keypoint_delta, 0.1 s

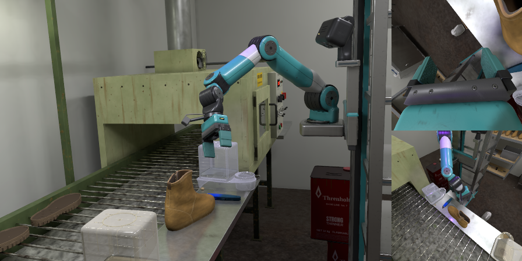R 56 275 1206, 5 84 -53, -49 49 73, 94. Camera 523, -1 17 98, 100 5 0

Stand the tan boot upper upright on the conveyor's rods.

R489505509494516511469494505
